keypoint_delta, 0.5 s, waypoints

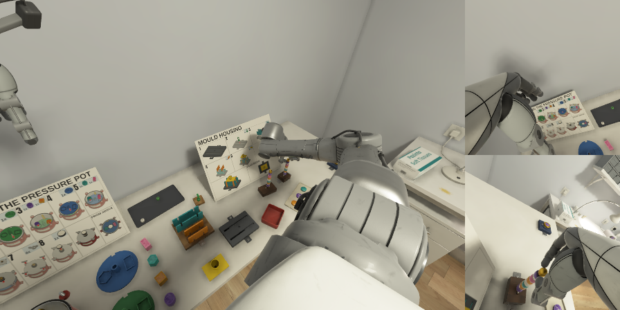R 272 681 725, 6 100 1, 96 -6 28, 10, tips 17 32 122, 18 69 123, 7 47 77, -11 44 70. L -373 199 312, 0 100 0, 78 0 -62, 104, tips 9 10 133, 25 -112 135, 6 -113 135, -11 -113 131. Base. Camera 804, 0 66 75, 100 0 0

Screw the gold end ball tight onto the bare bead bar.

R506500496512500484464500535t501501500i500500500m500500502r500500500 L500500500500500499500500499 B500500500
